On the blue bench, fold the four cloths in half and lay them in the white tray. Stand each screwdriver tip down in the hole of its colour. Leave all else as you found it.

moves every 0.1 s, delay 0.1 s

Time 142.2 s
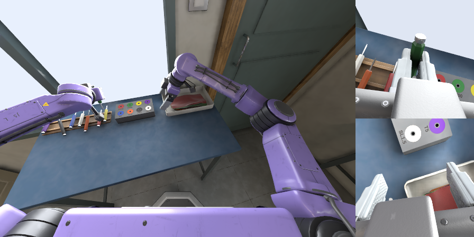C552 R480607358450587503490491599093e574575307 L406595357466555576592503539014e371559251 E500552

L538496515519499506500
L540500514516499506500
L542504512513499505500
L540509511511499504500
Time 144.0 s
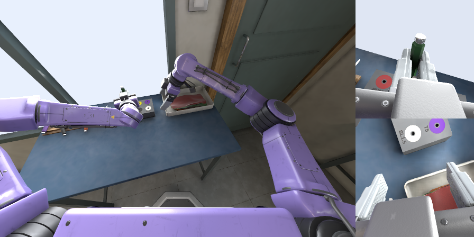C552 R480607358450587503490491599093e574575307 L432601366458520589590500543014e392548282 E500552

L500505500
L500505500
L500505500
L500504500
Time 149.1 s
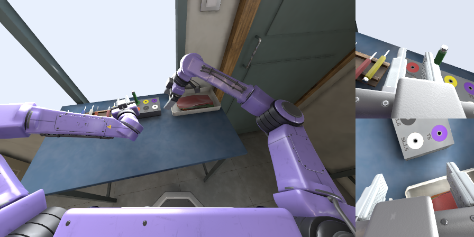C552 R486607359450587505494491599093e579575306 L434599353456519588590499545026e389548279 E500552

R521500501499504500500e516503496 L497500498 B500500522
R522499501499505500500e518503494 L497500498500499500500 B500500523
R524500500500505500500e520503494 L496500499 B500500524
R525500501500505500500e521501492 L497500499 B500500524
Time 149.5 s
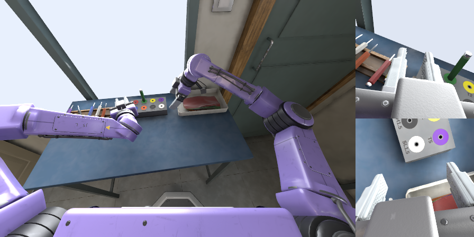C552 R493607360451587507499491600093e585575305 L433600352455519587589499545026e389548278 E500552

R527500500500505500500e521501491 L498499499 B500500525
R527500500500505500500 B500500525
R528500499500505500500 L499500499 B500500525
R528500499500506500500 B500500525
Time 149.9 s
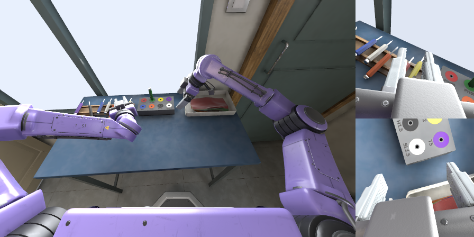C552 R502607360451587511505491599093e593576302 L432599352455519587589499546026e388549278 E500552

R529500498499506499500 B500500525
R528500497499506499500e521501488 B500500525
R528500497500505500500e521502487 B500500524
R528500497500505500500e521502486 L501500501 B500500523
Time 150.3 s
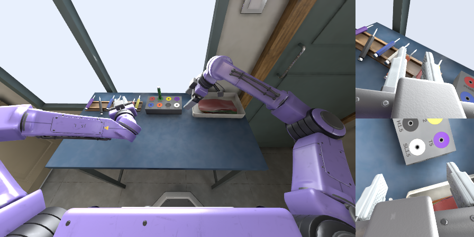C552 R513607359452587514513491599093e601575298 L432599352455519587589499546026e388549277 E500552

R528501496500505500500e521500486 L502500501 B500500521
R527500496499505500500e517502486 L503499501 B500500520
R525500496500505500500 L503500501 B500500519
R523500496500505500500 L503499501 B500500518
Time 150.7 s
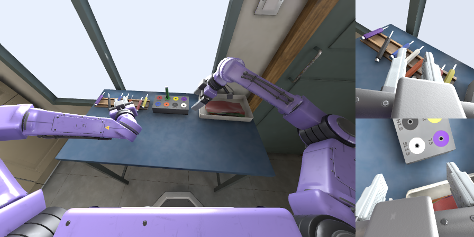C552 R522607358453587517519491598093e608576292 L433600352455519587589499546026e388549278 E500552

R522500496500505500500 L503500502500501500500 B500500516
R521500496500504500500 L503500502 B500500515
R519499495500504500500 L504500502 B500500513
R517500496500503500500 L505500502500501500500 B500500511
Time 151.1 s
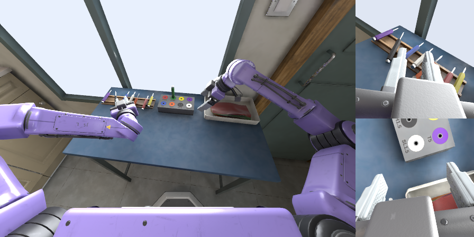C552 R531607357454587520525491596093e614576287 L434600352456519587589499545026e389548279 E500552

R515500496499503500500 L506500502 B500500508
R513500497499503500500 L506500502500502500500 B500500506
R511500497 L506500502 B500500504
R509500497 L505500503
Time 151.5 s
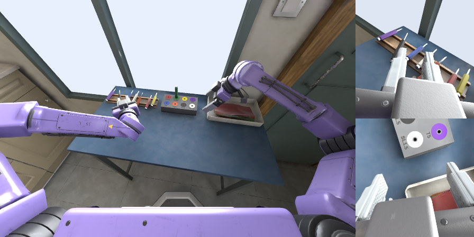C552 R536607356455587522529491595093e617576284 L436600353457519588590499544026e390548280 E500552

R506500498500501500500 L505500503500501500500
R505500499 L504500502
R504500499 L504500501
R503500499500501499500
